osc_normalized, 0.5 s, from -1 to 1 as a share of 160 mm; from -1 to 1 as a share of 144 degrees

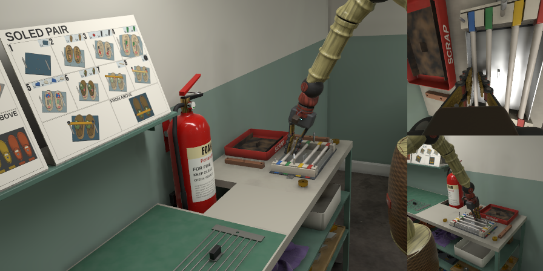R 521 -273 43, 30 -10 -95, -90 29 -31, 15. Base. Camera 462 1263 645, 25 -91 -32, -97 -23 -9

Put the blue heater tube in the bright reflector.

[-0.026, -0.015, 0.140, 0.001, 0.004, 0.007, 0.42, 0.000, 0.000, 0.000]
